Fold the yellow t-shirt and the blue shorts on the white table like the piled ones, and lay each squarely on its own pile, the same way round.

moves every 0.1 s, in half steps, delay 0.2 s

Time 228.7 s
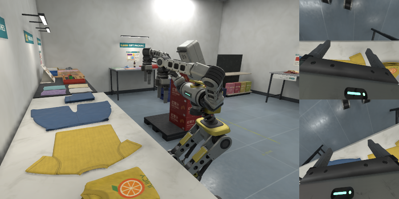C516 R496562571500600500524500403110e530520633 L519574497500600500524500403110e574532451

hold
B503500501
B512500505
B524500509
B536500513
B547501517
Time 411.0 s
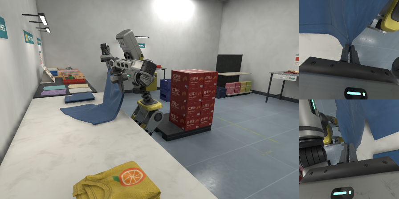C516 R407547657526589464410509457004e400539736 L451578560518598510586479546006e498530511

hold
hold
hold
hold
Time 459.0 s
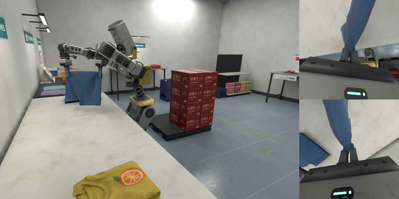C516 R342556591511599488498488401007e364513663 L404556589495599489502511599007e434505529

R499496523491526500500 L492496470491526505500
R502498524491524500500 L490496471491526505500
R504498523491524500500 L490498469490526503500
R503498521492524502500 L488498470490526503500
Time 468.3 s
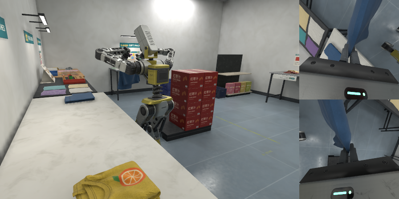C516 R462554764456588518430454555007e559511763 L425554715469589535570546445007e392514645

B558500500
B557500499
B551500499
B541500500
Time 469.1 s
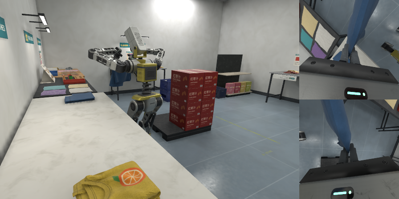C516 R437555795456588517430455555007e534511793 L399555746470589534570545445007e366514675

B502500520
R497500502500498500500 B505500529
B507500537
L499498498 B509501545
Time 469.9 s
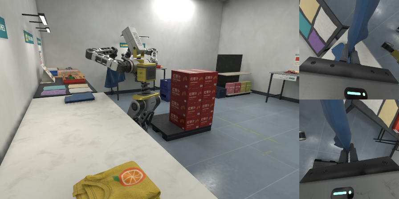C516 R415554787453588509421454541007e512511803 L386554732464589528579545458007e366514660

L499500498500498500500 B513501574
B514501578
R500498500 L502498499 B514501580
B514501582
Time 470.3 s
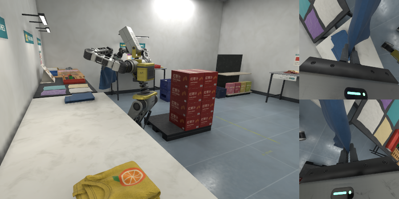C516 R390554773453588498414454523007e483511810 L374555714458589519586545477007e369514639

B514501583
R500500500 B514501582
R500500500 B514501581
R500500500500500500504 B514501579
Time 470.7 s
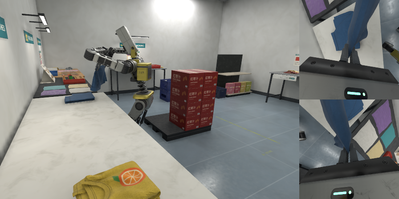C516 R366554752455588487411454501007e447511810 L365554690455589509589545499007e379514617

B513501576
B512501571
R503498501 B511501567
B511501561
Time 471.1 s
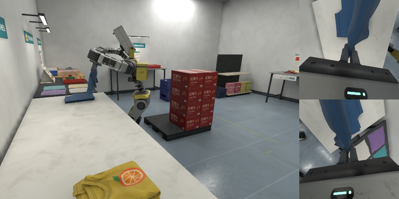C516 R348554727459588477413455480006e413511802 L363554666454589498587545519007e393514598

B510500555
B508500548
B507500540
R501498502 L501498502 B506501532
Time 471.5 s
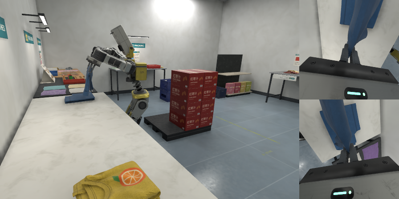C516 R340554705464588470418455465006e389511790 L364554648455589490582545534007e407514586

R499500503 B504500524
L498500501501500502500 B502500516
R502500503
hold
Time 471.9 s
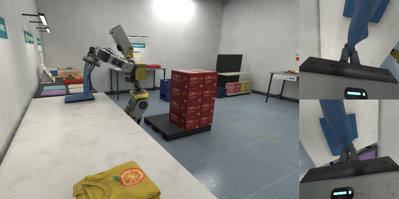C516 R337554694467588467421454458006e377511782 L366554639456589486579545542007e415514581

hold
hold
R500498500 L500498500
hold
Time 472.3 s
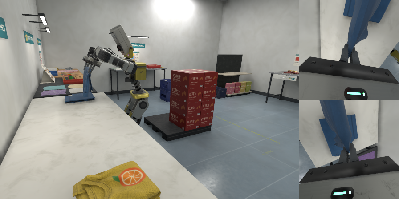C516 R337554693467588466422454458006e376511781 L366555639456589486578546542007e416514580

hold
L500500500
hold
hold
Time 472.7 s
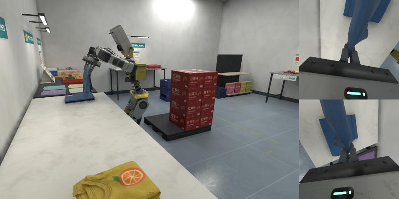C516 R337554693467588466422454458006e376511781 L366554639456589486578546542007e416514580

hold
hold
hold
hold
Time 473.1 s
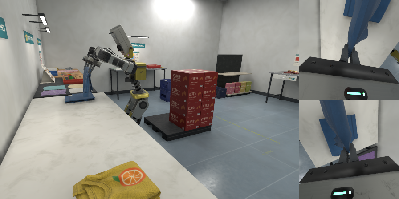C516 R337554693467588466422454458006e376511781 L366555639456589486578546542007e416514580

hold
hold
hold
hold
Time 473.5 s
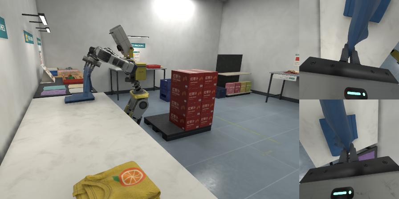C516 R337554693467588466422454458006e376511781 L366555639456589486578546542007e416514580

hold
hold
hold
hold
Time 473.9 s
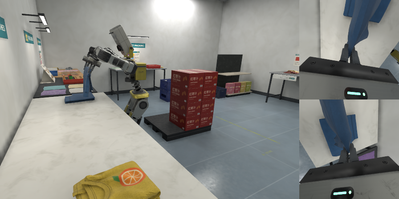C516 R337554693467588466422454458006e376511781 L366555639456589486578546542007e416514580

R498500501 L498498501
R486500503 L486498503
R470500508500502500500 L471500505
R462500510 L462500505
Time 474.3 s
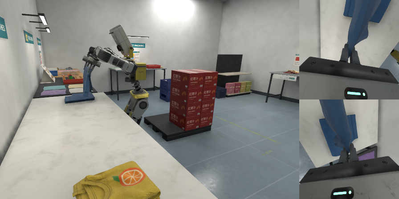C516 R336554693467588466422454458006e376511781 L366554639456589486578546542007e416514580

R460500511 L458500507
R458498510 L457500508
R456498511 L455500509500502500500
R453498510 L454498508
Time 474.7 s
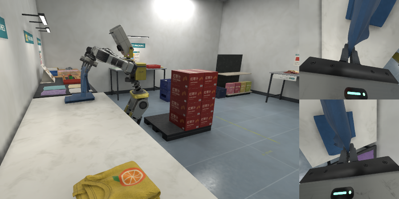C516 R328555696467588467421455458006e375512780 L357555641456589486579546542007e413515583

R453500510 L452498509
R451500511499502503500 L452498509499500503500
R451500511 L451500507
R451500511 L451500507
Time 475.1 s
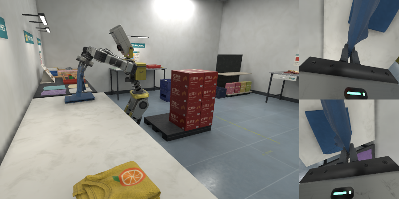C516 R320554698467588467421455458006e373514779 L348555643456589486579545541007e408516588

R450498510e490500483 L448500506501502502500
R452500509e490498483 L450498505
R454498508 L454498503
R457500506498502501500 L456498504499500503500
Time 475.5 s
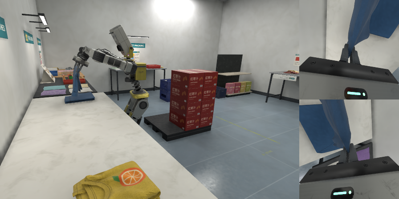C516 R307555700466588467421454459006e370515776 L336555644456589487579546540007e403517593

R459500505 L459500500
R460500502 L460500498
R461500499499500503500 L461500497499500503500
R461504499 L461504497
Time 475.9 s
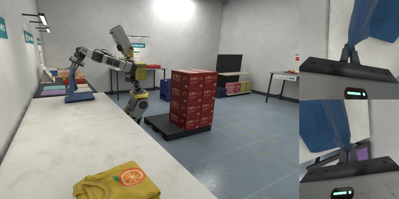C516 R298555701465588466421453460006e368516771 L327555645455588486579546540007e399517599

R463506500499500503500 L461506497499500503500
R464508497499502503500 L463508496499500503500
R464510497 L465510495500500504500
R467512498499500503500 L468512495500500504500
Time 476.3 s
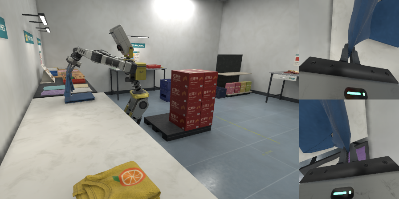C516 R290556701464587466421452461006e365518766 L318556645454588486579548539007e396519604

R472514500 L470512496499500503500
R479516500499500503500 L479514496
R486516499 L486516496499500503500
R493518499499500503500 L494518497
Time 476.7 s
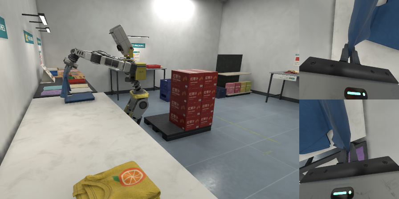C516 R283559700463586466422451461006e362520761 L311559644453587486578549539007e394521607

R498522501 L499522498
R505528504 L504528500
R507534505 L508532502
R507536505 L508534502
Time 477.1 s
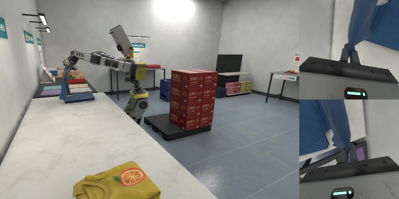C516 R282564700462586466422450462006e361522761 L310564644452586486578550538007e393523608

R507534505 L509534504
R510534506 L509534504
R511534508 L509534504
R511532508 L512534505499500503500
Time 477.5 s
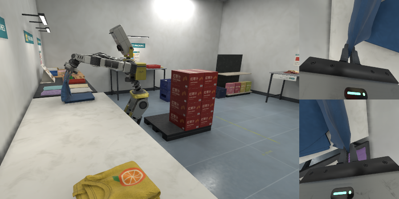C516 R284571701462586466422450462006e362525764 L312571645452586486578550539007e393527606

R511530508499500503500e505504518 L513530507
R514526508e509500520 L513526507
R515520510 L513522507
R515518510498500501500 L516518507499500503500
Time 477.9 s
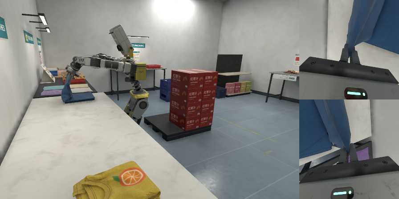C516 R286577702461585465423449462006e362527767 L314577646451586485577551538007e393529604

R515516510 L516514507
R516514512 L517514509
R518512511499500503500 L517514509
R518510511 L518512508498500501500
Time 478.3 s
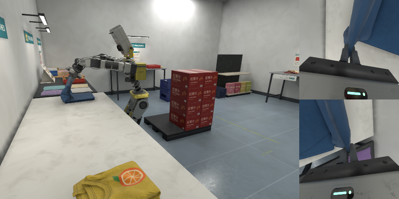C516 R289582704460585465423448462006e364528771 L317582648449585485576552538007e393531603

R518508511 L519508510
R518506511 L518506511499498503500
R518506511499500503500 L517506509
R519504513 L518506511
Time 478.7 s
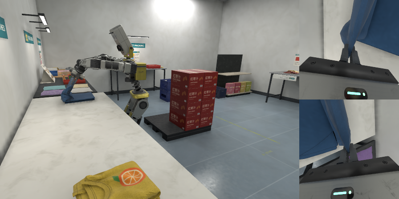C516 R293584706459584464424447463006e366529776 L321584650449585484576553537007e394532602

R518504511 L517504509499500503500
R515502510 L517502509
R514502508 L516502507
R508500507
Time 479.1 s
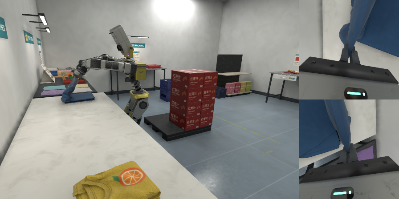C516 R296585708458583464424446463006e368529780 L324585652448584484575554538007e394532602

L503500501e502492499
hold
hold
hold
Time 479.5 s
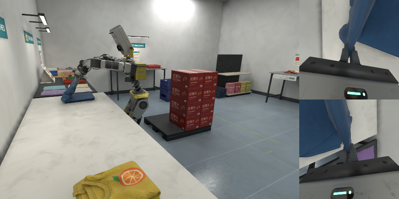C516 R298586709458583464424446463006e370529782 L326586653448584484575554538007e394531602

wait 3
R507500505499500503500 L508500502
R517500509 L516502507
R520500512 L521502509499500503500
R520502512499498503500 L522504511
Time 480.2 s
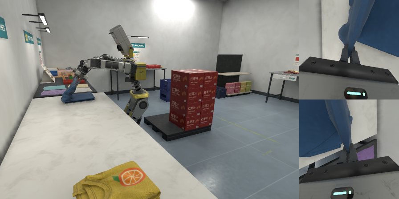C516 R299586710457583464425445463006e370529782 L327586653448584484575554537007e394531602

R524506514 L525506511499500503500
R527508515499500503500 L526506513497500504500
R528510517497500504500 L528508514
R528512517 L528512514499500503500
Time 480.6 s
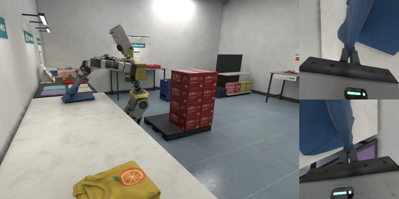C516 R304587712457582463426444463006e373530787 L332587656446583483574556537007e394531602

R529516516499500503500 L529518516498500505500
R530520517497500504500 L531520515
R530526517497500504500 L532524516497500504500
R530530517497500504500 L532528516498500505500
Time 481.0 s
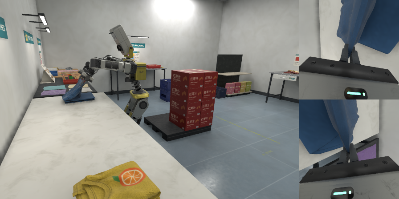C516 R310590715454580462427442464006e378532792 L338590659444581482573559536007e394531602

R529532516498500505500 L531532515498498505500
R529534516498500505500 L528532514497500504500
R527534515497500504500 L526534513497500504500
R524536514497500504500 L525534511497500504500
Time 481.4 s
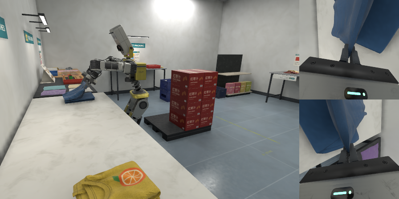C516 R316595718452579461429439465006e383535797 L344595662442579481571561536007e392534604

R523536512497500504500 L522534511498500505500
R522536511497500504500 L522536511498500505500
R519534513497500504500 L519534510497500504500
R517532509498500505500e510508506 L517532509497500504500
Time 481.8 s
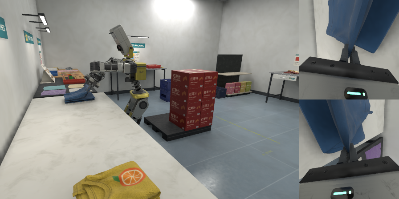C516 R322604721449576459431436466006e387539801 L350604665439576480569564534007e391539608

R515530510e507506505 L516530507
R513528507499500503500e505506504 L515528506499500503500
R511526508497500504500 L512526505499500503500
R510524506 L509522504499500503500
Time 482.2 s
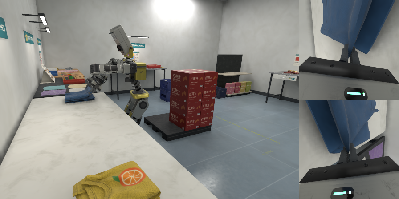C516 R326610723447574459433434467006e389541802 L354611667437575478567566533007e390543611

R509520504 L509520504499500503500
R506516503499500503500 L508516502499500503500e498508513
R504510503 L504510503e498500508
hold
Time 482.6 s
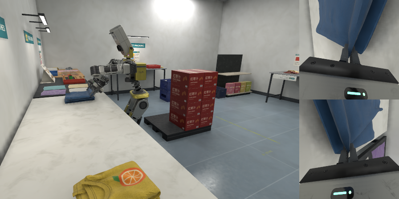C516 R328615724446573458434432468006e390543803 L356615668436573478566568533007e389547613

hold
hold
R501500502500498500522 L501500497500500500521
hold
R502502503501500497500 L503500501
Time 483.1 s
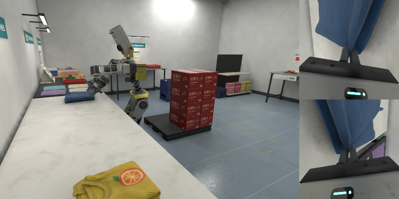C516 R328616724445572458435432468006e390544803 L356616668435573478566568533007e389547614

R500498500e505506502 L503500501
R503494501 L505498502
R508492502 L509494504
R513490507 L514492508
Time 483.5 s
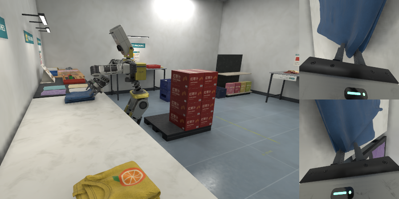C516 R328616725446573458434432467028e391544804 L356615668435573478565568533028e389547614

R519492510502500499500 L518490511499500498500
R528490514501500497500 L527490515501500497500
R532488516503500496500 L533488518503500496500
R535488517503500496500 L536488519504500495500
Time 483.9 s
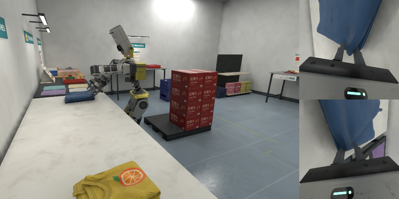C516 R330614726446573458434432467028e394544806 L358614669435573478566568533028e389546615

R531486515502500495500 L532486516503500494500
R526484513503500494500 L526484513503500494500
R520480512504500491500 L519480510502500492500
R517478509506500490500 L517478509504500491500
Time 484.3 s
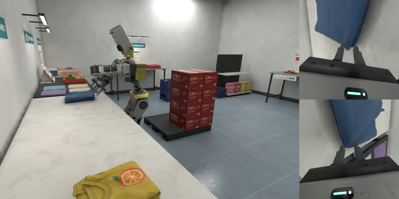C516 R338611729448575459432435466028e402544809 L366611673438576479568565534028e388546617

R513474507505500488500 L514476508505500488500
R510474506507500487500 L512474505507500487500
R509476504507500487500 L509474504507500487500
R508478502506500490500 L506476503506500490500
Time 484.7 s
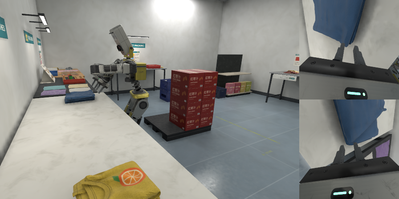C516 R342606731454580462427441464028e405543811 L370607675444581482573559536028e388545616

R506480503504500491500 L505480504504500491500
R504488503503500494500 L504488503503500494500
R500496500
hold
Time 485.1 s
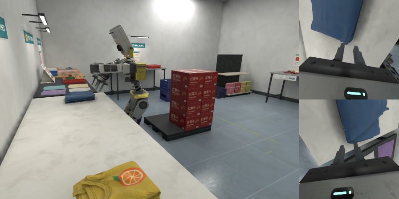C516 R344601732461585465423449462028e405543810 L372601676451586485577551538028e389542613

hold
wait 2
L500502500
L498502501
hold
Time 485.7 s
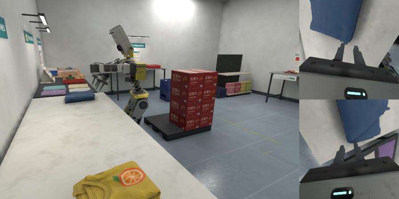C516 R344601732462586466422450462028e405543810 L372601676452586486578550538028e389542613

hold
hold
R502488495500500500540 L502490492500500500540
R503476489500500500540 L504478486502500499540
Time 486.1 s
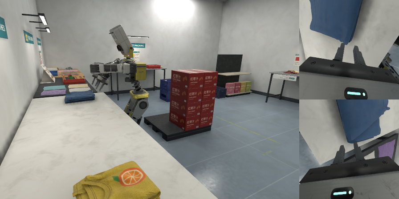C516 R344601732462586466422450462028e405543810 L372601676452586486578550538028e389542613

R503468485502498499540 L505468481502500499540
R505464484501500497540 L506462478502500499540
R505458481501500497534 L506458478503502501537
R506456478 L507456475504502500500
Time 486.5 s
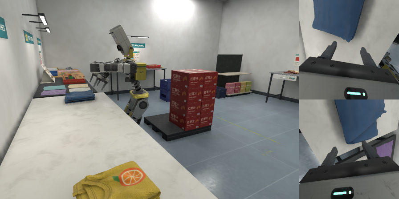C516 R344596730462586466422451461091e403542810 L373596673452587487578549539088e390540610

R505452476501500497500 L508452473
R505450476501500497500 L508448470503500498500
R505448476 L508446470
R506446474501500497500 L508448470503502498500
